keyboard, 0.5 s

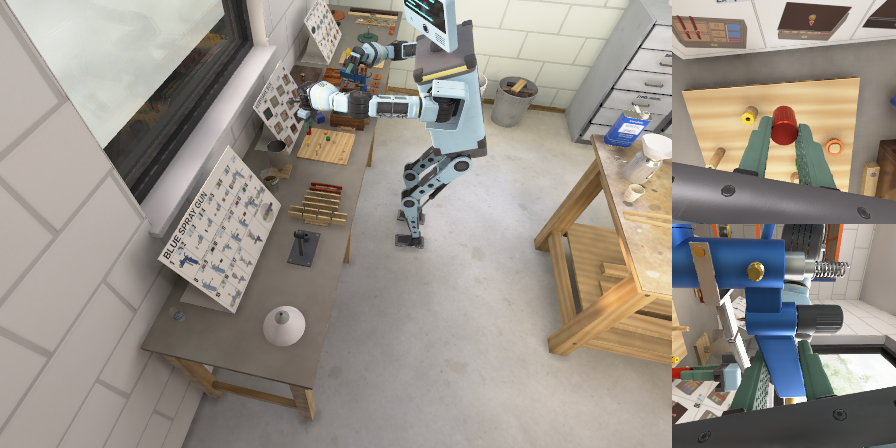R 61 982 1671, -26 -6 -96, 25 -97 -1, 28. L -133 1186 1525, -2 100 0, 51 0 86, 24. Base. Camera 2079, 0 79 61, 100 -1 0

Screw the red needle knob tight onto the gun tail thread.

R> x28 L> d51 r103 w25 q17 x24
